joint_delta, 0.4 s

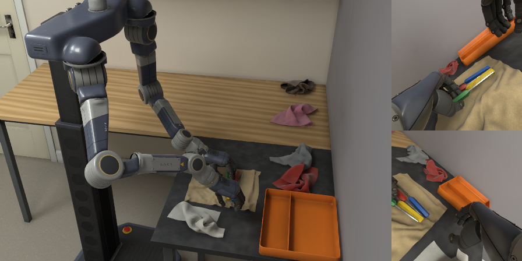R joints 52 50 -109 82 23 -34 48, 522 -132 73, 5 10 -99, 96 26 7, 28, tips 15 25 125, 21 68 126, 4 68 125, -12 69 121, -28 71 109. L joints 78 9 -124 75 -58 -45 87, 468 65 21, 38 3 -93, -92 -7 -38, 13, tips 16 -31 124, 21 -59 126, 4 -59 125, -13 -57 121, -28 -55 109. Torso joints 706. Base. Camera 761 -1295 1129, -25 81 -54, 96 29 -1

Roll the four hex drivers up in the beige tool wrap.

R500500500500500500500501t500499500l500500500 L500500500499498500501511t499504500i500493499m500492500r500491500l500486500 B500500500
